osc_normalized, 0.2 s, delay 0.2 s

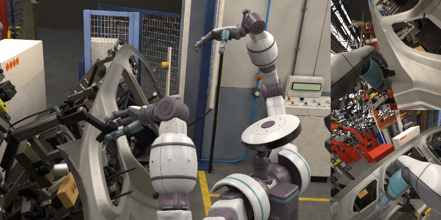R 422 -57 1905, -2 80 -60, 100 -1 -4, 119, tips 21 -14 152, 30 130 154, 6 130 155. L 311 607 1702, 50 73 -46, -84 53 -7, 47, tips 22 -25 154, 30 -92 155, 6 -92 154. Camera -609 1303 2211, 65 -68 -35, -71 -70 5

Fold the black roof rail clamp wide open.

[0.000, 0.000, 0.000, 0.000, 0.000, 0.000, -1.00, 0.000, 0.000, 0.000, 0.000, 0.000, 0.000, 0.000, 0.000, 0.000, -0.001, 0.000, 0.000, 0.000, 0.000, 0.000, 0.40, -0.002, -0.010, -0.002, -0.002, 0.021, 0.004, 0.000, 0.017, 0.004]
